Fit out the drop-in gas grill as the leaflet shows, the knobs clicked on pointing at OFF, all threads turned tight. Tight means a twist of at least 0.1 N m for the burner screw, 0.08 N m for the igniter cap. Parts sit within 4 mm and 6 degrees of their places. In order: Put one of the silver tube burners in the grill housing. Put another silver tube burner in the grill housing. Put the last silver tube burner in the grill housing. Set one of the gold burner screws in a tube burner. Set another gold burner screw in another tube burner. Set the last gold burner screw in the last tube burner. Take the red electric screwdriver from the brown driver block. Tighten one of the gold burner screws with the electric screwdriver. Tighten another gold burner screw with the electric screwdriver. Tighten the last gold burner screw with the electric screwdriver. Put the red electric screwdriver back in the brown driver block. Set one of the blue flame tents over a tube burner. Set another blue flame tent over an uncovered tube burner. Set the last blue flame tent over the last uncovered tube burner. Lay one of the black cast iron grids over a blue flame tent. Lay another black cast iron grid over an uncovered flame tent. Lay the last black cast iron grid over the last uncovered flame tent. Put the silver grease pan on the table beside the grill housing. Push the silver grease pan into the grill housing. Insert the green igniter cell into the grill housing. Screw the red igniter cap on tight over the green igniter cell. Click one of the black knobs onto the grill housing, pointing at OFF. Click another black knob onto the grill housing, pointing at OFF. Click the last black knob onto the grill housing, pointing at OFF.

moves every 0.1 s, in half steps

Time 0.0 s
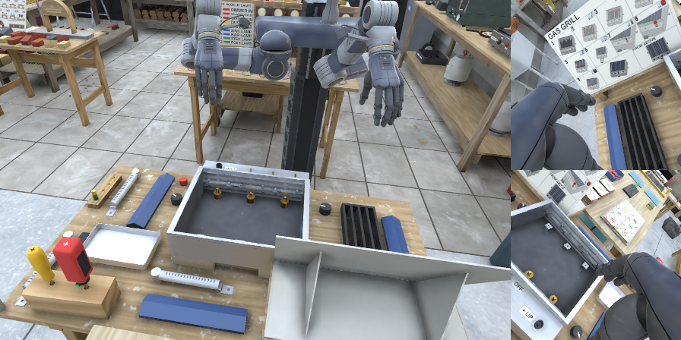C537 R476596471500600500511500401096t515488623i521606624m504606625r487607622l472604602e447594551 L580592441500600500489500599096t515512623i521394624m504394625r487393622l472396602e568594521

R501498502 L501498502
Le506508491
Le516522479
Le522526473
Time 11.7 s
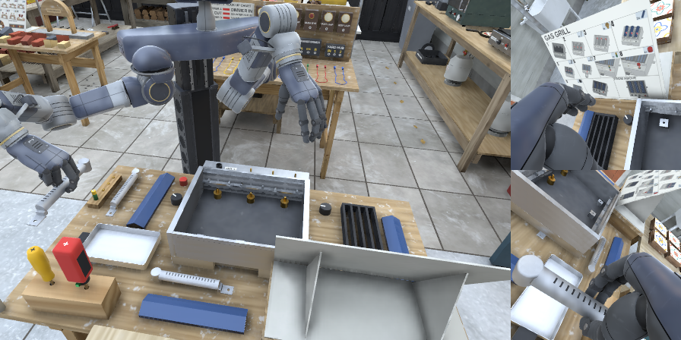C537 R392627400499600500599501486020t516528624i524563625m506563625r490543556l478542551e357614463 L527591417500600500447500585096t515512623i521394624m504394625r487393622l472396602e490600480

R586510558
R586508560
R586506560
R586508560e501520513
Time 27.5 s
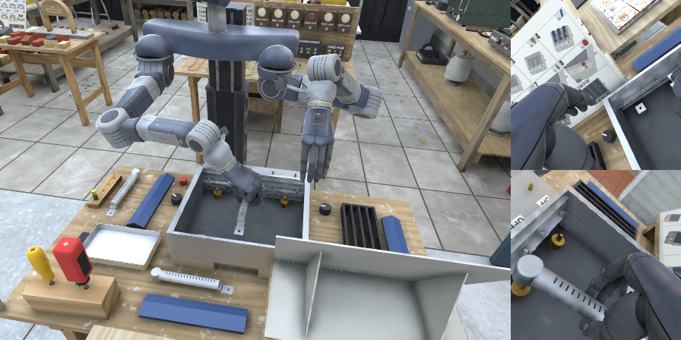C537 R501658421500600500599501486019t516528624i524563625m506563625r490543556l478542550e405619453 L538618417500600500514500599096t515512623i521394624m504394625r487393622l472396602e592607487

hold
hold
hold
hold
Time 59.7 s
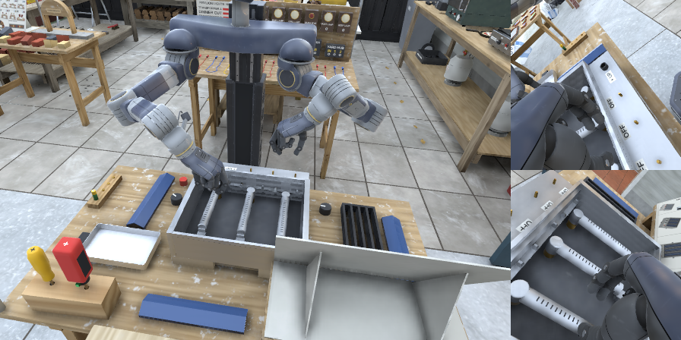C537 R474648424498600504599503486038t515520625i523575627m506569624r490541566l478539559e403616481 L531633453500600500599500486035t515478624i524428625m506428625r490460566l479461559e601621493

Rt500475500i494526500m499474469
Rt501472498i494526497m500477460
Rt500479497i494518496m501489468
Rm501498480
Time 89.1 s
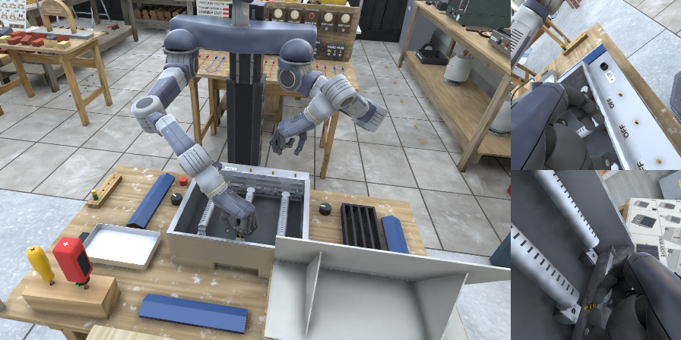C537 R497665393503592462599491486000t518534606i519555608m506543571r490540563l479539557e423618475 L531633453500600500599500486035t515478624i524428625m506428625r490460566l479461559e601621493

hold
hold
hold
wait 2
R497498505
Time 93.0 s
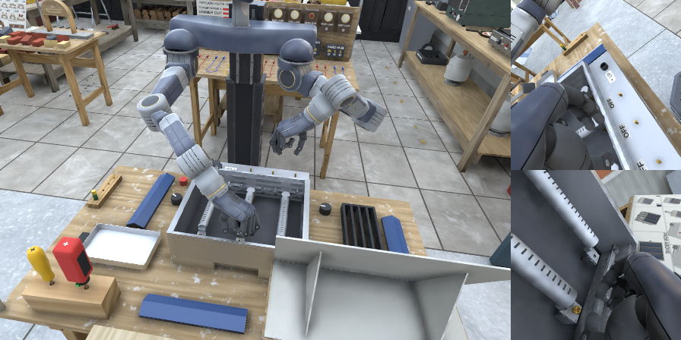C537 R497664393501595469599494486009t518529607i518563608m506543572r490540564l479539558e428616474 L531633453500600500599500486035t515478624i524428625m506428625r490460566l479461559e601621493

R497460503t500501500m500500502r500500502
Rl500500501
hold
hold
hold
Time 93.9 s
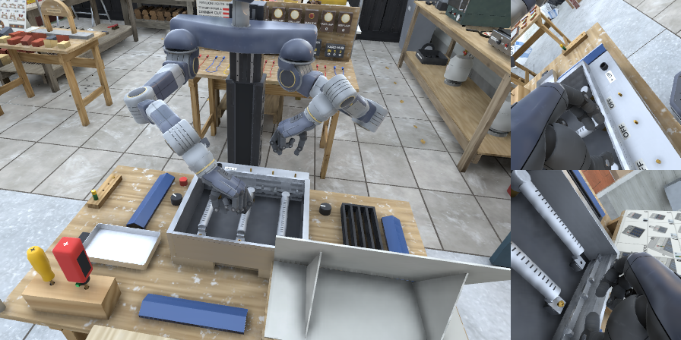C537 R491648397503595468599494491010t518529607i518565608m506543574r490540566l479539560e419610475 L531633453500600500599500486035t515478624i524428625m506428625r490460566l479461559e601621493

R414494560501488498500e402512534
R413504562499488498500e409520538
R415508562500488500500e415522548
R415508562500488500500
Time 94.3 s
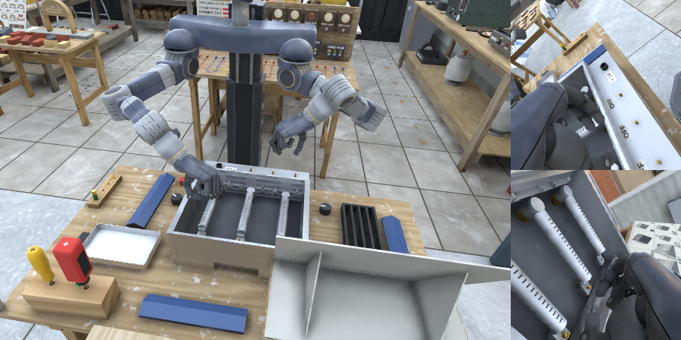C537 R473648410507594468600493500010t518529607i518565608m506543574r490540566l479539560e398613484 L531633453500600500599500486035t515478624i524428625m506428625r490460566l479461559e601621493

R413508562500488500500
R413508562500490500500e435524559
R413508562500490500500e440520561
R413506562500488500500e449520561
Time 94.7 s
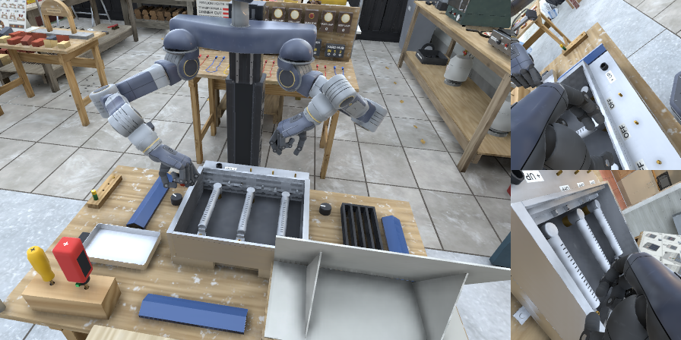C537 R451650425509594467599493509010t518529607i518565608m506543574r490540566l479539560e382619497 L531633453500600500599500486035t515478624i524428625m506428625r490460566l479461559e601621493

R413506562501488498500e455520562
R416508560501488498500e457518567
R416508560500488500500
R414508560500488500500
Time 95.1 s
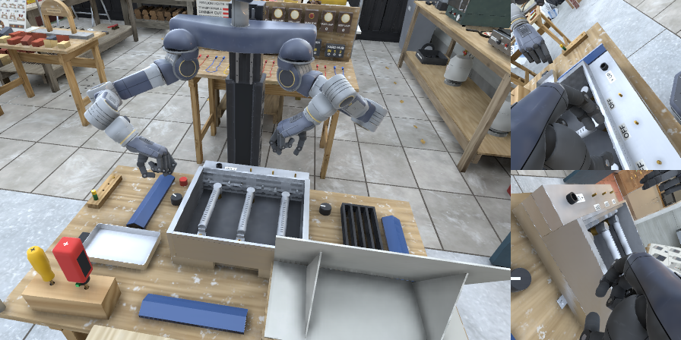C537 R435651436513594467598493517010t518529607i518565608m506543574r490540566l479539560e372623512 L531633453500600500599500486035t515478624i524428625m506428625r490460566l479461559e601621493

R414508560501490498500e472512565
R416506560500490500500
R415506562500488500500
R416508560501488498500
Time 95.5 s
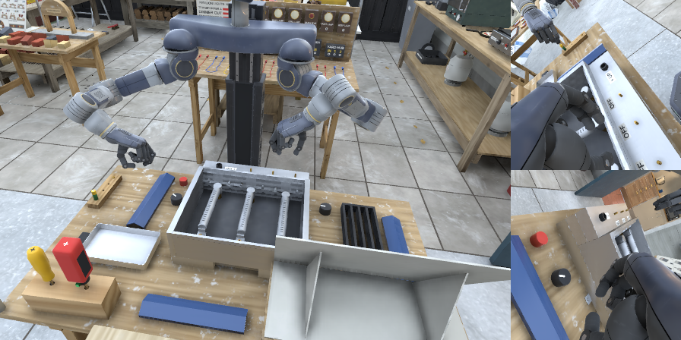C537 R414653451517593467596492526010t518529607i518565608m506543574r490540566l479539560e367626527 L530633453500600500599500486035t515478624i524428625m506428625r490460566l479461559e601621493

R414508560501490498500e488504555
R414508560500490500500e488496553
R416508560498488499500e492496545
R418512559498488499500e493494542
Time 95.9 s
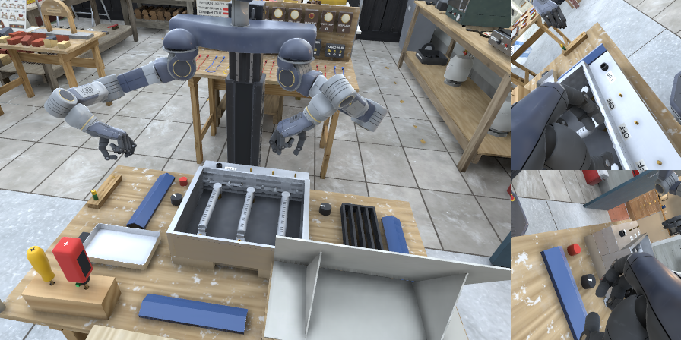C537 R395655464520592467594492534010t518529607i518565608m506543574r490540566l479539560e365627540 L530633453500600500599500486035t515478624i524428625m506428625r490460566l479461559e601621493

R422528554500488500500e492486537
R431546548500488500500e491476533
R452562535e495486526
R469574523e502508515
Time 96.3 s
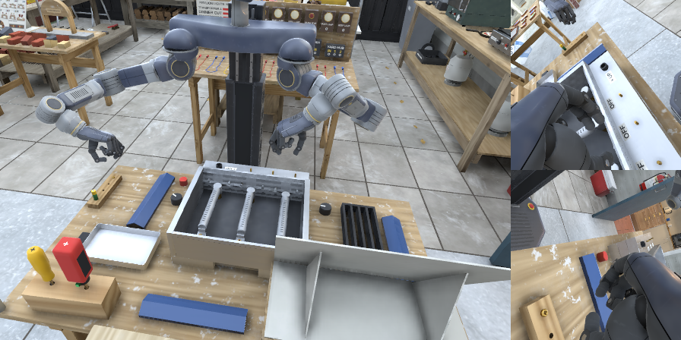C537 R381666473523592468591491540011t518529607i518565608m506543574r490540566l479539560e363624548 L530633453500600500599500486035t515478624i524428625m506428625r490460566l479461559e601621493

R487580511e508526502
R497578505e511532497
R501548502
hold
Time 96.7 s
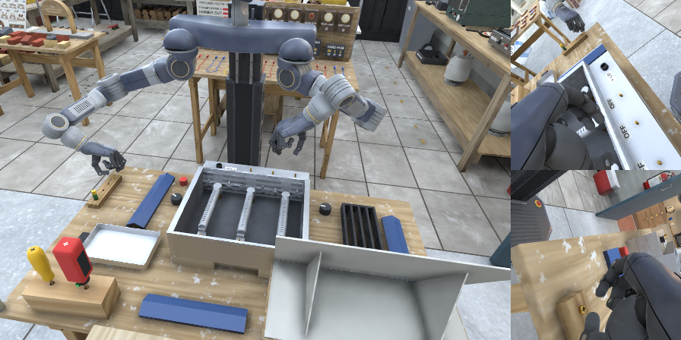C537 R380679474523592469591491540011t518529607i518565608m506543574r490540566l479539560e365629548 L530633453501600500599500486035t515478624i524428625m506428625r490460566l479461559e601621493

hold
hold
hold
R500500500
R501506498
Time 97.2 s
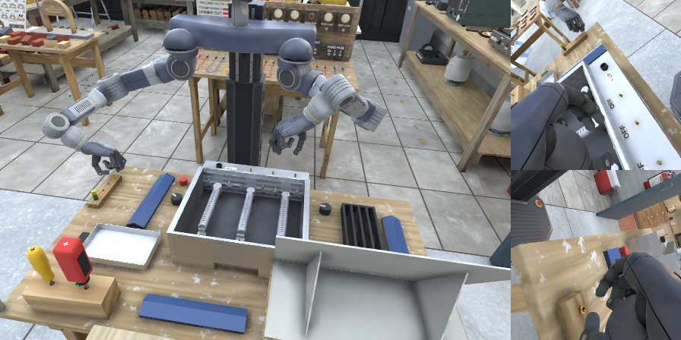C537 R380679474522592469591492540011t518529607i518565608m506543574r490540566l479539560e365629548 L530633453500600500599500486035t515478624i524428625m506428625r490460566l479461559e601621493

R503514497
R502516499
R502512501
R502510501
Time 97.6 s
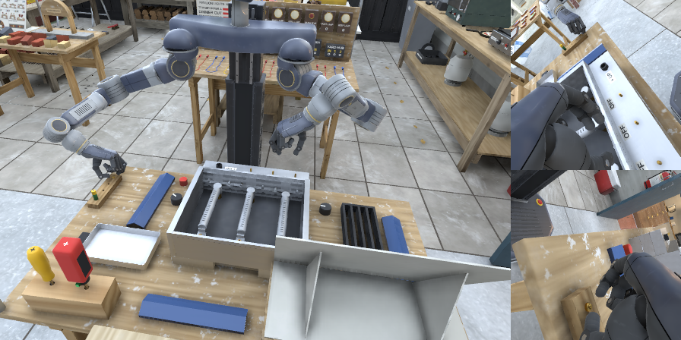C537 R381682473522592469591491540011t518529607i518565608m506543574r490540566l479539560e366631547 L530633453500600500599500486035t515478624i524428625m506428625r490460566l479461559e601621493

R501508502
R501506502
hold
hold
Rt500504501i500495500
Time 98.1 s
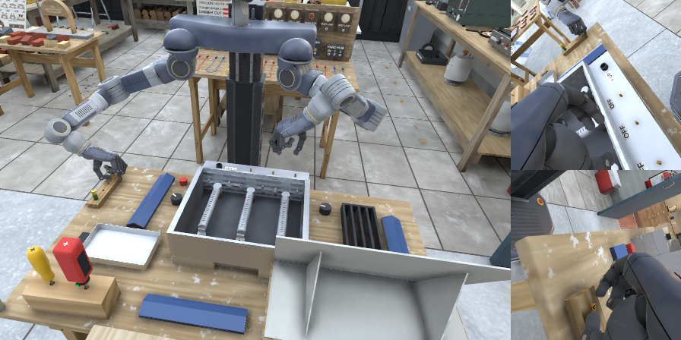C537 R381684473522592469591492540010t517529606i518565608m506543574r490540566l479539560e366632547 L530633453500600500599500486035t515478624i524428625m506428625r490460566l479461559e601621493

hold
Rt500504500i500495500
Ri501494500
Rt501502500
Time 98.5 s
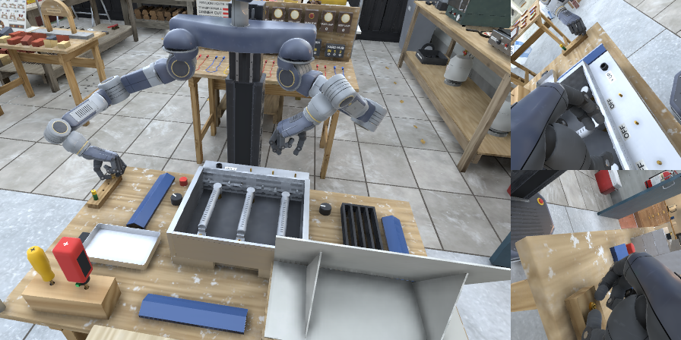C537 R380684473522592469591492540004t517533606i518561608m506543574r490540566l479539560e366632547 L530633453500600500599500486035t515478624i524428625m506428625r490460566l479461559e601621493

Rt501502500i501494499
Rt501503500i501495500
R499500502i500495500
Rt501500499i500499499m500500499r500500499l500500499
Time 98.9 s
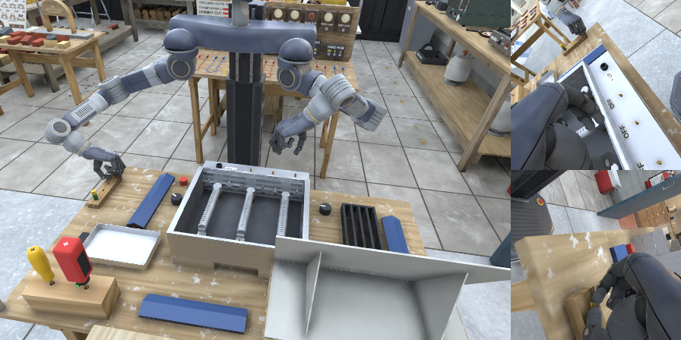C537 R381684473522592469591492540000t517535607i519555609m506543574r490540566l479539560e366632547 L530633453500600500599500486035t515478624i524428625m506428625r490460566l479461559e601621493

Rm500500498r500500498l500500498
Rm500500497
Rr500501498l500500498
hold
hold
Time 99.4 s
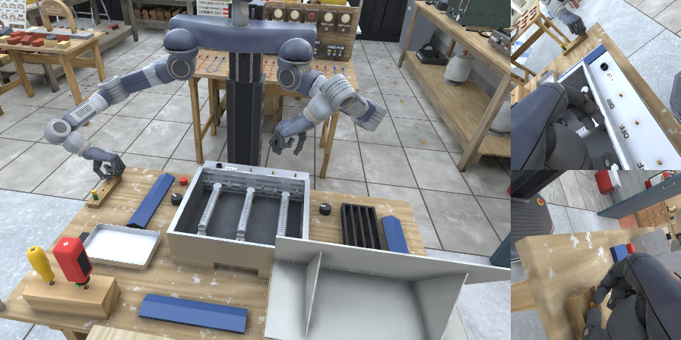C537 R381684473522592469591492540000t518534606i519555607m506543571r490541563l478539557e366632547 L530633453500600500599500486035t515478624i524428625m506428625r490460566l479461559e601621493

R501496502
R501492502
R500488500t499501500i500499500m500500499r500500499
R500488500
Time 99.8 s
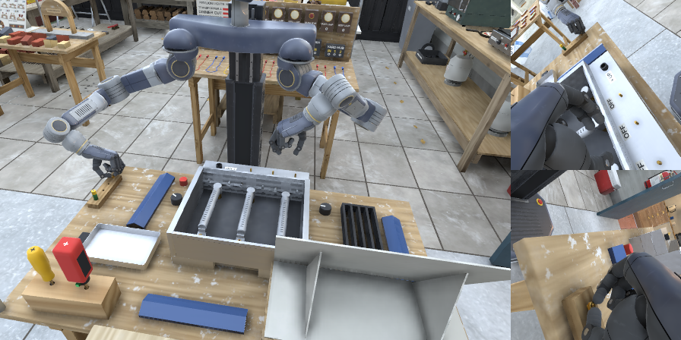C537 R380683473522592469591492540000t518534606i519555607m506543571r490541563l478539557e366631547 L530633453500600500599500486035t515478624i524428625m506428625r490460566l479461559e601621493

hold
Rt500501500i500498500
R501498502
hold
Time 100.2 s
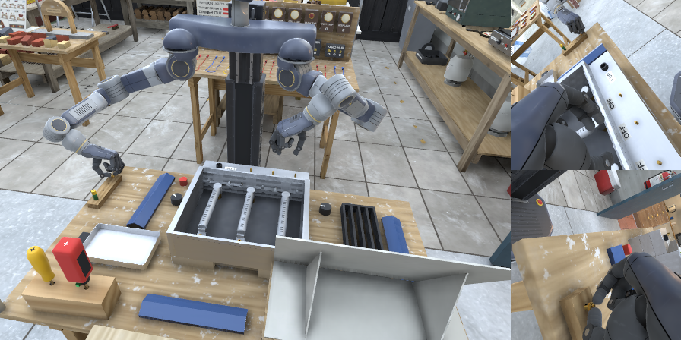C537 R381682473522592469591492540000t517535606i519555608m506543570r490541562l478539557e366631547 L530633453500600500599500486035t515478624i524428625m506428625r490460566l479461559e601621493

R501496502t500502500i500498499
R501484502
R499470502t500502499e492482498
R500456500e490476497
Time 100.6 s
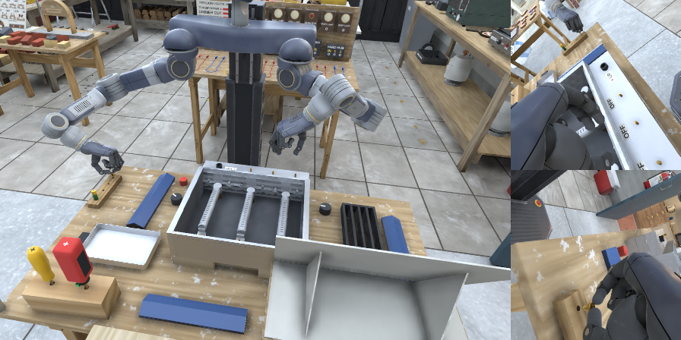C537 R380679473522592469591492540000t517535607i519555608m506543570r490541562l478539557e365629548 L530633453500600500599500486035t515478624i524428625m506428625r490460566l479461559e601621493

R502450501e492478498
R501468502
R501490502
hold
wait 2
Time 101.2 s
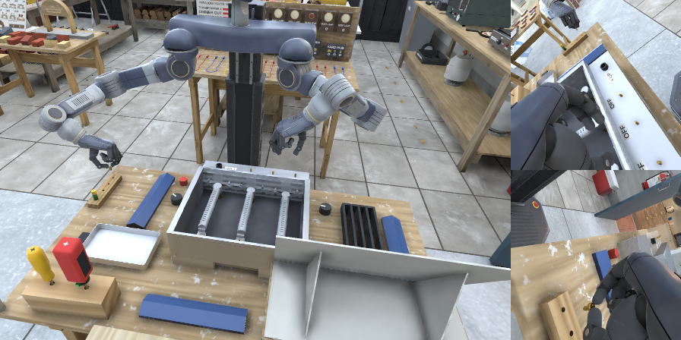C537 R381672473522592469591492540000t517535606i519555608m506543570r490541562l478539557e364626548 L530633453500600500599500486035t515478624i524428625m506428625r490460566l479461559e601621493

hold
hold
R504500501
hold
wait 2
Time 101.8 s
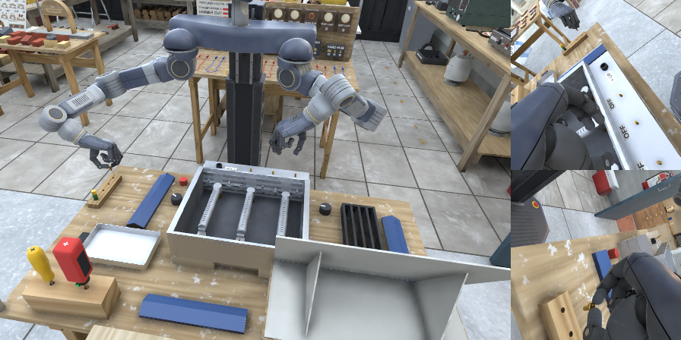C537 R381672473522592469591492540000t517535606i519555608m506543570r490541562l478539557e364626548 L530633453500600500599500486035t515478624i524428625m506428625r490460566l479461559e601621493

B502501504
B509504516
B518507533
B526511548
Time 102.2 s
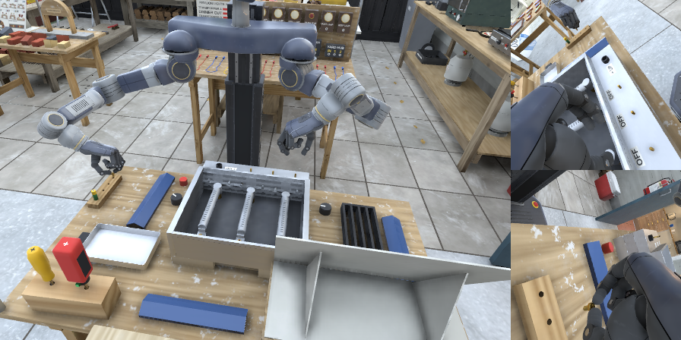C537 R388672461525592470588491547000t517535606i519555608m506543570r490541562l478539557e366626537 L539632451501600500600499493035t515478624i524428625m506428625r490460566l479461559e605621494

B531514559
B534515564
L503500503499500502500 B534515564
B531514559
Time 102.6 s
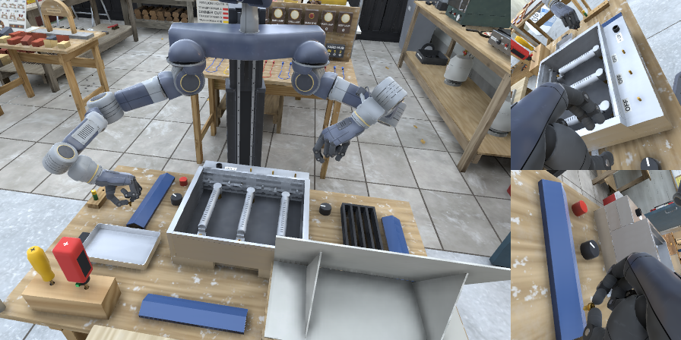C537 R415672426530592476577491563000t517535606i519555608m506543570r490541562l478539557e377626499 L565633446500600500599500512035t515478624i524428625m506428625r490460566l479461559e620621502

B525512549
B518508535
L498496508 B510504518
hold
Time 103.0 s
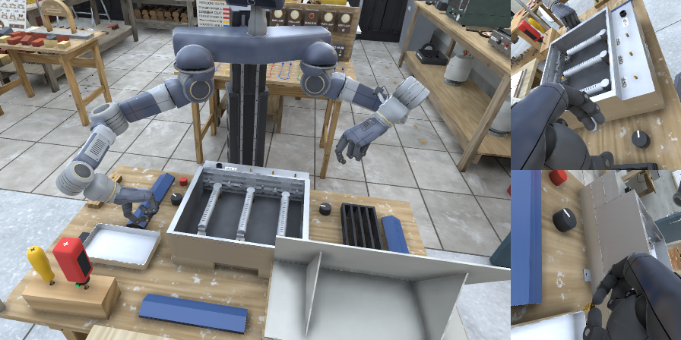C537 R430672413531593479572492569000t517535606i519555608m506543570r490541562l478539557e387626478 L577633446499600500598501521035t515478624i524428625m506428625r490460566l479461559e628621509

hold
hold
hold
hold
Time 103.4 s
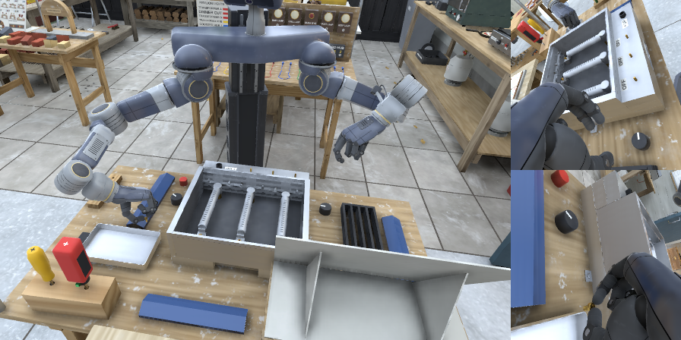C537 R429672414532592478572492569000t517535606i519555608m506543570r490541562l478539557e387626478 L576633447500600500598500521035t515478624i524428625m506428625r490460566l479461559e628621509

hold
hold
hold
R501458502500504500500
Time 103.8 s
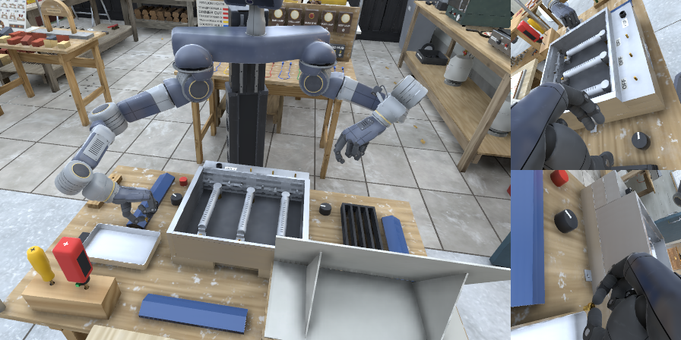C537 R429671414532592479572491569000t517535606i519555608m506543570r490541562l478539557e387626478 L576633447500600500598500521035t515478624i524428625m506428625r490460566l479461559e628621508

R504418501500510500500
R515408500500514500500e487460503
R530414496500514500500
R551430489500514500500
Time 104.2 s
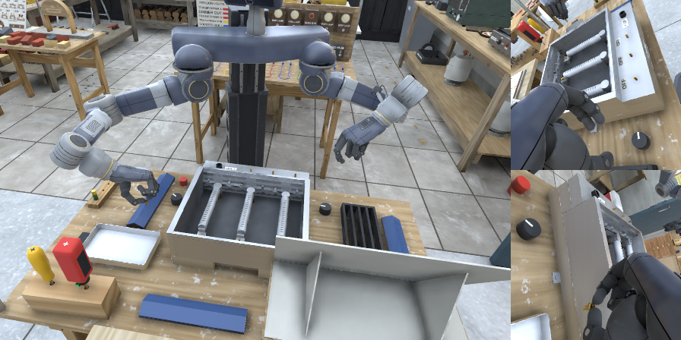C537 R434652412529592475579492561000t517535606i519555608m506543570r490541562l478539557e385619479 L576633447500600500598500521035t515478624i524428625m506428625r490460566l479461559e628621508

R570448485500514500500
R583468483500514500500e509492473
R588484480499512498500e513494466
R590492480499512498500e516496463
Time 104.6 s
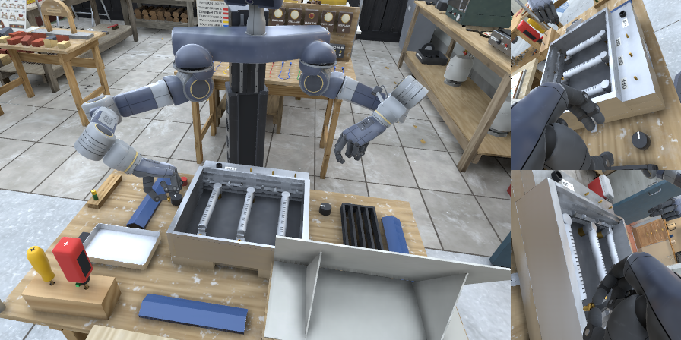C537 R450646408527593473584492554000t517535606i519555608m506543570r490541562l478539557e387617473 L576633446500600500598500521035t515478624i524428625m506428625r490460566l479461559e628621508

R590494480498512499500e519496460
R591494478498512499500e522492454
R591494478501512498500e528492449
R590494480500512500500e529494452
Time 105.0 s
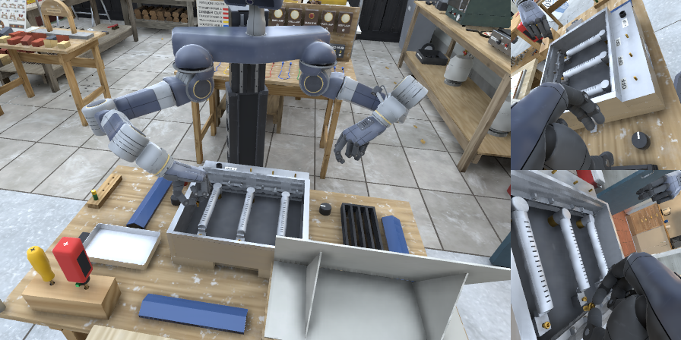C537 R472645403524593471589491545000t517535606i519555608m506543570r490541562l478539557e392615463 L576633447500600500598500521035t515478624i524428625m506428625r490460566l479461559e628621508

R590494480498512499500e534490449
R591494478498512499500e539490448
R591494478498510499500e543486447
R591494478499510498500e547482448
